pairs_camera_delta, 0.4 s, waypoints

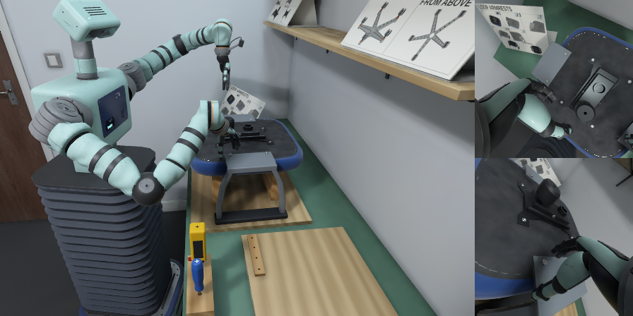R -31 -24 1051, 5 88 47, 59 -41 70, 72, tips 13 -3 105, 20 82 106, 5 82 105. L -48 -304 1203, -1 97 -24, -1 -24 -97, 52, tips 12 -7 104, 18 -72 105, 3 -71 105. Base. Camera 767, 0 -88 -48

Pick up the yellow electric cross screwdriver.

R: position x=-49 y=+50 z=-139 rotation rx=-5.9 ry=-6.0 rz=-25.6 grip=-1 thumb thumb_x=+0 thumb_y=+1 thumb_z=+0 index index_x=+0 index_y=+0 index_z=+0 middle middle_x=+0 middle_y=+0 middle_z=+0 | L: position x=+0 y=+0 z=-1 rotation rx=+0.1 ry=+0.0 rz=+0.0 grip=-1 thumb thumb_x=+0 thumb_y=+0 thumb_z=+0 index index_x=+0 index_y=+0 index_z=+0 | base forward=+0 left=+0 turn_left=+0.0
